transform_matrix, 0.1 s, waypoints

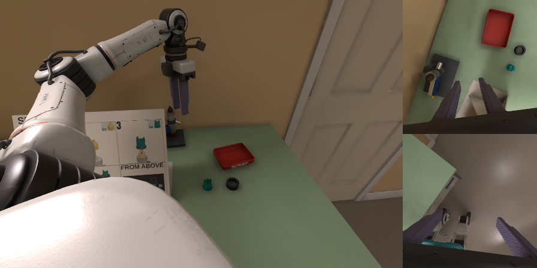R 410 -161 340, 0 0 -100, 0 -100 0, 128. L 382 574 219, 0 -2 -100, 5 -100 2, 44. Base. Head 55 36. Camera 120 72 516, 46 66 -59, 82 -57 0
right matrix: 1.000 -0.001 0.001 0.410 -0.001 -1.000 0.002 -0.161 0.001 -0.002 -1.000 0.340; gripper: 0.128
left matrix: 0.999 0.048 -0.001 0.382 0.048 -0.999 -0.016 0.574 -0.002 0.016 -1.000 0.219; gripper: 0.044
base: 0.000 0.000 0.000
head: 0.961 0.629

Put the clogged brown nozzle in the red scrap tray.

right matrix: 1.000 -0.001 0.001 0.410 -0.001 -1.000 0.001 -0.160 0.001 -0.001 -1.000 0.340
left matrix: 0.998 0.056 -0.001 0.385 0.056 -0.998 -0.002 0.606 -0.001 0.002 -1.000 0.220
base: -0.001 0.000 0.000
head: 0.959 0.629
